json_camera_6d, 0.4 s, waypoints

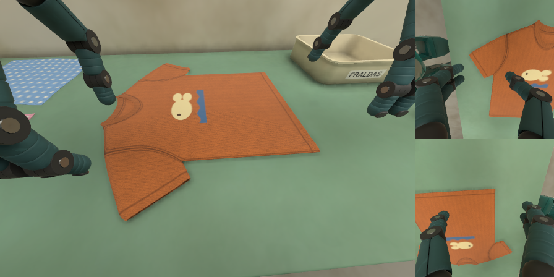R 191 -93 207, 0 66 75, 7 75 -66, 126, tips 0 -75 146, 12 74 147, -12 74 147. L -115 -18 140, 0 66 75, -7 -75 66, 75, tips 0 47 146, 12 -45 147, -12 -45 147. Base. Head 0 49. Camera 235, 0 -66 -75
{"right": {"position": [0.191, -0.093, 0.207], "rotation": [0.997, -0.055, 0.044, 0.071, 0.745, -0.663], "gripper": 0.126, "thumb": [0.000, -0.075, 0.146], "index": [0.012, 0.074, 0.147], "middle": [-0.012, 0.074, 0.147]}, "left": {"position": [-0.115, -0.018, 0.140], "rotation": [-0.997, 0.055, -0.048, -0.072, -0.748, 0.660], "gripper": 0.075, "thumb": [0.000, 0.047, 0.146], "index": [0.012, -0.045, 0.147], "middle": [-0.012, -0.045, 0.147]}, "base": [0.000, 0.000, 0.000], "head": [0.001, 0.851]}

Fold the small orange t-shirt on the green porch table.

{"right": {"position": [0.190, -0.087, 0.213], "rotation": [0.997, -0.055, 0.044, 0.071, 0.745, -0.663], "gripper": 0.109, "thumb": [0.000, -0.063, 0.146], "index": [0.012, 0.061, 0.147], "middle": [-0.012, 0.061, 0.147]}, "left": {"position": [-0.116, -0.012, 0.146], "rotation": [-0.998, 0.052, -0.046, -0.070, -0.748, 0.660], "gripper": 0.054, "thumb": [0.000, 0.036, 0.146], "index": [0.012, -0.033, 0.147], "middle": [-0.012, -0.033, 0.147]}, "base": [0.000, 0.000, 0.000], "head": [0.000, 0.851]}
